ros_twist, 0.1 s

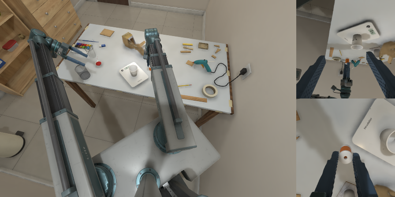R 524 -374 171, -1 0 -100, 87 50 -2, 27. L 734 4 251, -41 -62 -67, 89 -43 -14, 80. Camera 16 -34 851, 39 -24 -89, -53 -85 0

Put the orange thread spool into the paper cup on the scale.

right_twist: {linear: {x: 0.168, y: 0.132, z: 0.000}, angular: {x: 0.00, y: 0.00, z: 0.00}}
right_gripper: {position: 0.024}
left_twist: {linear: {x: 0.000, y: 0.000, z: 0.000}, angular: {x: 0.00, y: 0.00, z: 0.00}}
left_gripper: {position: 0.080}
